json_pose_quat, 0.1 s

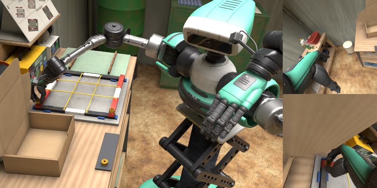R 602 -454 924, 0 -1 -100, 44 -90 1, 17, tips 16 32 124, 24 63 125, 6 64 125, -10 42 56, -22 41 51. L 413 323 1268, 0 0 -100, -100 0 0, 96, tips 15 12 123, 21 -106 124, 4 -106 125, -13 -107 122, -28 -104 102. Base. Camera 933 633 1701, -54 -64 -55, -80 59 9
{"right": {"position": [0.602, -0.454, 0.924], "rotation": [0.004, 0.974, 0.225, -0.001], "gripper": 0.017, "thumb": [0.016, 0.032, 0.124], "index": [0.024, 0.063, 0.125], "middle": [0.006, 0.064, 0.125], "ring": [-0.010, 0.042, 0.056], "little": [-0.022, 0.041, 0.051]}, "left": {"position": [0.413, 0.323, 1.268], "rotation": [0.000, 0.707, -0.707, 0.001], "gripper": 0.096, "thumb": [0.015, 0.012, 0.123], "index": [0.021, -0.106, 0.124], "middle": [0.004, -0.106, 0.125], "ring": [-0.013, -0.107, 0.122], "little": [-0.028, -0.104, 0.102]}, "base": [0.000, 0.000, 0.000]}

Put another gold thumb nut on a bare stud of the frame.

{"right": {"rotation": [0.002, 0.972, 0.235, -0.003], "gripper": 0.003, "thumb": [0.016, 0.033, 0.123], "middle": [0.006, 0.063, 0.124], "ring": [-0.010, 0.043, 0.056], "little": [-0.021, 0.041, 0.051]}}
